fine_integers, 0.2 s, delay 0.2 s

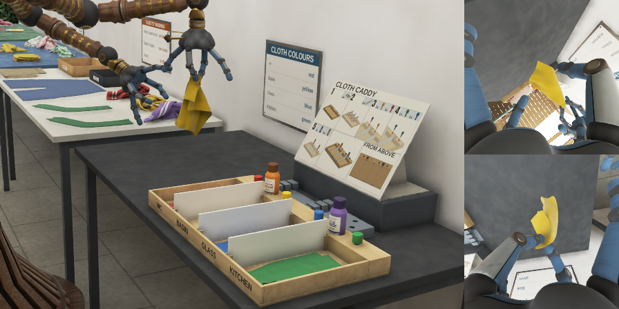R 723 -117 1125, 0 0 -100, 83 55 0, 1, tips 0 -4 176, 141 0 160, -1 16 178, -139 0 161. L 657 109 1005, 48 -71 -51, 83 56 0, 94, tips 0 57 179, 140 0 161, 0 -57 179, -139 0 161. Base. Camera -271 -2202 1521, 46 84 -29, 88 -48 3
72340,-11655,112460,14854,27645,58,66,0,-444,17582,14052,-26,16028,-71,1582,17801,-13895,-2,16109,65697,10930,100521,10226,19099,-5764,9444,0,5723,17875,13976,28,16063,7,-5681,17859,-13866,-25,16125,0,0,0

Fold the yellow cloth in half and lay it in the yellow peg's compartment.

70773,-11933,115883,14867,27652,-23,0,0,340,17075,14011,-28,15993,0,609,17310,-14004,-2,16014,62298,8491,100746,9244,17296,-6569,9466,0,5721,17857,14062,30,16003,7,-5681,17879,-14000,-26,16009,-1,0,4
